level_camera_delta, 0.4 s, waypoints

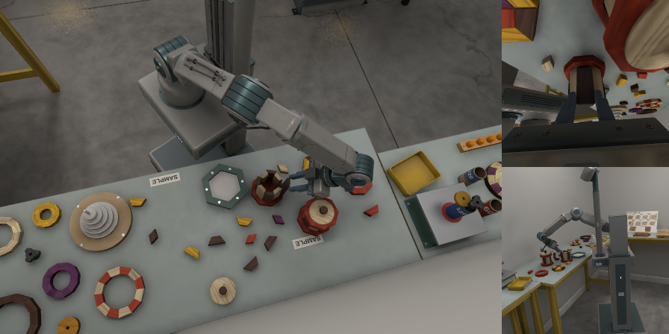R 196 984 337, -65 76 8, -12 0 -99, 31. Base. Camera 1097, 6 93 37, 100 -6 0

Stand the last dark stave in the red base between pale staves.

R486515501500500495487 B500500500
